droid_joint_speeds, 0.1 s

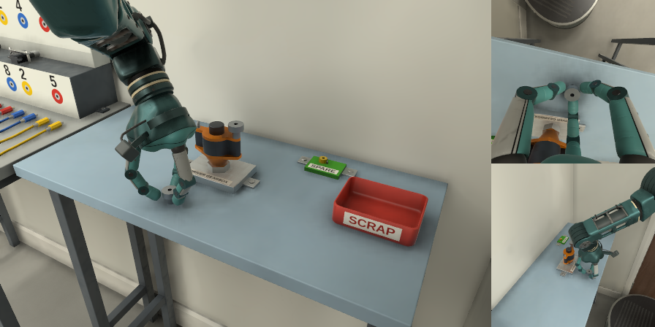R joints -46 31 36 -23 -100 -35, 372 239 23, -1 0 -100, 11 99 0, 27, tips 0 -23 152, 19 11 151, -18 10 152. Torso joints 830. Base. Camera 54 -204 393, 64 56 -52, 66 -76 -1

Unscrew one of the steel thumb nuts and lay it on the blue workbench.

[0.00, -0.06, 0.19, -0.01, -0.12, -0.05, 0.76, 0.000, 0.006, 0.010, -0.009, -0.004, 0.010, 0.000, 0.000, 0.000, 0.000, 0.000, 0.000, 0.00]
